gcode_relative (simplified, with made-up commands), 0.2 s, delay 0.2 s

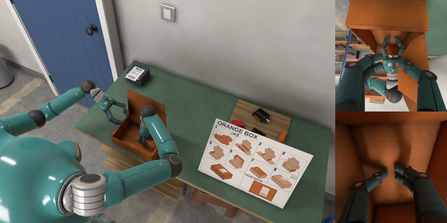R 480 -157 21, -7 9 -99, -100 4 7, 13, tips 0 -15 145, 12 15 147, -12 15 147. L 482 -33 142, -4 -82 -58, 100 -5 1, 33, tips 0 24 145, 12 -26 146, -12 -26 146. Base. Camera -98 -562 1161, 56 27 -79, 44 -90 1

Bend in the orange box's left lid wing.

T1 G91 G1 X0.0 Y0.0 Z0.0 A0.0 B0.0 C0.0 S27.2
T2 G91 G1 X7.7 Y30.9 Z-0.1 A0.0 B0.0 C0.0 S35.7
T2 M100 (thumb) 0.0 1.0 0.5
